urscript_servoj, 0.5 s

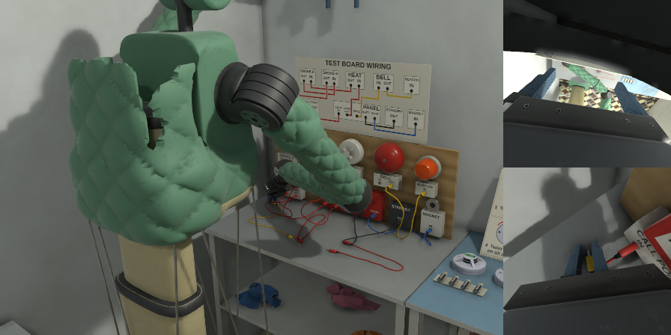R joints 44 6 -77 75 46 -50 -4, 732 294 19, 20 53 -82, 93 -36 0, 19. L joints 126 18 -108 68 123 -97 47, 883 39 812, 0 0 -100, 0 -100 0, 110. Torso joints 922. Camera -861 -1030 921, 70 63 -34, 65 -76 -6
servoj([0.7731, 0.0995, -1.3362, 1.3153, 0.7991, -0.8708, -0.0660]) # right
rq_move(212) # right
servoj([2.1915, 0.3104, -1.8922, 1.1905, 2.1467, -1.6902, 0.8192]) # left
rq_move(0) # left
set_torso([0.922])

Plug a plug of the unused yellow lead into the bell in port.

servoj([0.7553, 0.1482, -1.3336, 1.3705, 0.7913, -0.8732, -0.0630]) # right
servoj([2.1914, 0.3108, -1.8921, 1.1903, 2.1467, -1.6901, 0.8184]) # left
